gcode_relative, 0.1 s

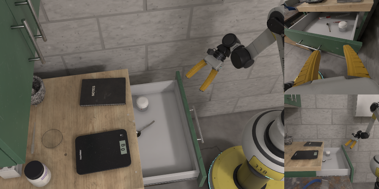R -1 -472 869, 78 -23 -58, -28 -96 1, 81. Camera 809 -129 2055, -43 -36 -83, -61 79 -3

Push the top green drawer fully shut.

G91 G1 X0.4 Y-1.2 Z-10.4 A0.0 B0.0 C0.0 S80.4
